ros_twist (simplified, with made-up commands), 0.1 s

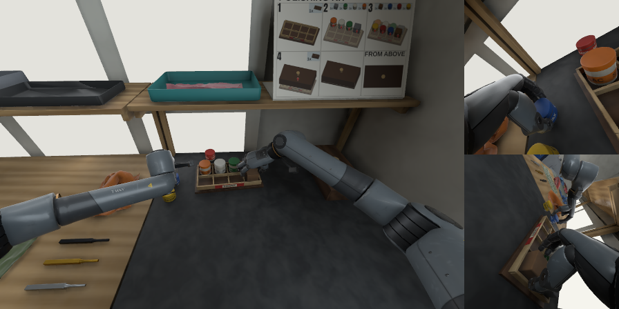R 667 -52 61, 37 11 -92, -18 98 4, 62, tips 16 7 124, 27 86 125, 6 86 124, -13 40 67. L 644 278 38, 9 4 -99, -90 -43 -10, 43, tips 17 -17 124, 26 -75 125, 6 -77 124, -13 -42 57. Base. Head 3 38. Camera 137 4 565, 79 4 -62, 5 -100 0

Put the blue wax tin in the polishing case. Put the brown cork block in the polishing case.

right_twist: {linear: {x: -0.026, y: -0.009, z: 0.057}, angular: {x: 0.00, y: 0.00, z: 0.00}}
right_gripper: {position: 0.063}
right_thumb: {thumb_x: 0.000, thumb_y: 0.000, thumb_z: 0.000}
right_index: {index_x: 0.000, index_y: 0.000, index_z: 0.000}
right_middle: {middle_x: 0.000, middle_y: 0.000, middle_z: 0.000}
right_ring: {ring_x: 0.000, ring_y: 0.000, ring_z: 0.000}
left_twist: {linear: {x: 0.000, y: 0.000, z: 0.000}, angular: {x: 0.00, y: 0.00, z: 0.00}}
left_gripper: {position: 0.028}
left_thumb: {thumb_x: 0.000, thumb_y: 0.000, thumb_z: 0.000}
left_index: {index_x: 0.000, index_y: 0.000, index_z: 0.000}
left_middle: {middle_x: 0.000, middle_y: 0.000, middle_z: 0.000}
left_ring: {ring_x: 0.000, ring_y: 0.000, ring_z: 0.000}
cmd_vel: {linear: {x: 0.000, y: 0.000}, angular: {z: 0.00}}
head: {pan: 0.00, tilt: 0.00}
